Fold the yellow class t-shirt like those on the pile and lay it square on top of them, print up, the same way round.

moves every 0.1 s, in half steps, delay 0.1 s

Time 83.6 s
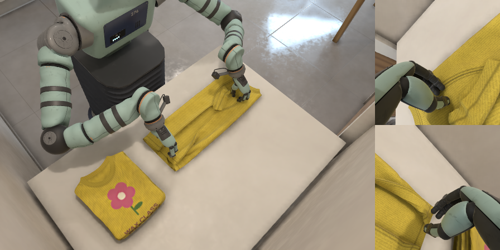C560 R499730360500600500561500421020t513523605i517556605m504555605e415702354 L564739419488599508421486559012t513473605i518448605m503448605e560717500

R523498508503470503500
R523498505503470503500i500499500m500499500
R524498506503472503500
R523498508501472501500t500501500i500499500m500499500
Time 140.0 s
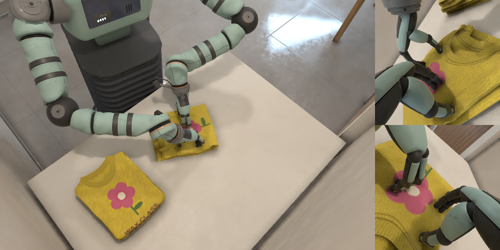C560 R516741368500600500599500512050t513508604i518571606m504571605e421689370 L510741394500600499466501594040t513487605i518434606m504434605e562677457

R487498499500522500500 L509500503501522501500
R487500499500522500500m499500500 L509500503500522500500t500500499i499500499m499500500
R487500499500524500500t500501500i500498500m500499500 L510500501500522500500
R486500500499524501500t501507499i500495500m500497500 L510500501500522500500
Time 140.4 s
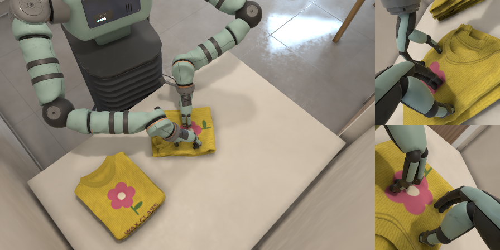C560 R513741368500600500600500496050t513508605i518570606m503571605e417690370 L512741395500600500482500598040t513487605i518434606m504434605e565673459

R486500500499522501500t501513498i500491499m500495499 L510500501501522501500
R486500500501522501500t501514498i500490499m500494499 L511500500501522501500
R487500502500522500500t500509499m500494500 L510500498500522500500i500501500
R487500502500524500500t500503500m500495500 L510500498500522500500
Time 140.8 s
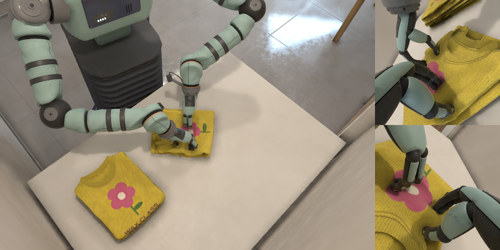C560 R511741368500600500598500478033t513519604i518563605m504566604e414692370 L515741394500600500499500600040t513487604i517434605m503434605e567669462

R486500503500524500500m500496500 L508500500500522500500t499501500
R486500503499522501500t500499500m500496500 L508500500500522500500m500499500
R486502503499522501500t500499500 L508500497503522500500
R487500505500524500500t500498500 L508500497503522500500
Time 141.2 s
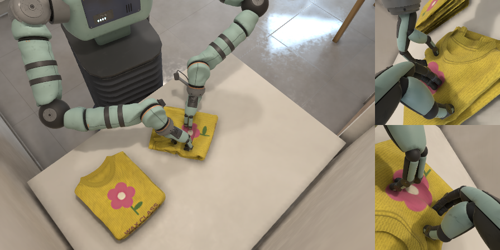C560 R508741368500600500592500462029t513520604i518561605m504562605e412695372 L517741394500600500517500599040t513487604i517434605m503434605e569665463

R487500505501524501500 L510500495500522500500
R487500505500522503500 L508500497500522500500
R486500506499522501500 L508500497500522500500
R488500508500522500500t500499500i500500501 L508500497501524501500i500501501m501499501
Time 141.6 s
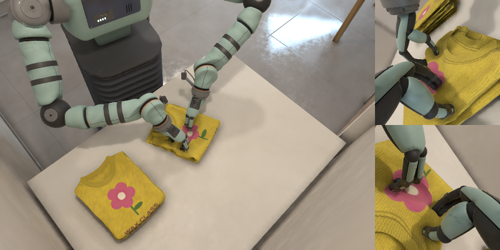C560 R506741369500600500584500446030t513518604i518560605m504561605e412698374 L519741393500600500533500594040t513487604i517434605m503434605e570660462

R488500508500524500500 L508500494503522500500t499500500
R488502508499524501500 L507500493501522499500
R489502506499522501500 L507500496500522500500
R490500507501522501500 L507500496500522500500
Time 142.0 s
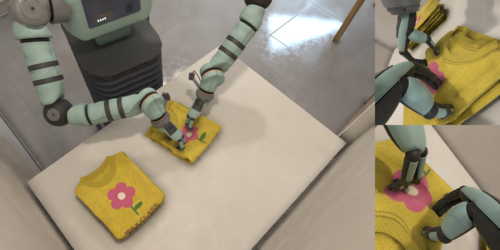C560 R504741371500600500574500432031t513517604i518561606m504561605e412702377 L520741392500600500550500587040t513487604i518435606m504434605e569653458

R489502509501524501500 L505502494503522500500i501500499m499499500
R490502507499518501500 L505500494501518499500
R493500504499508501500 Lm499499500
hold
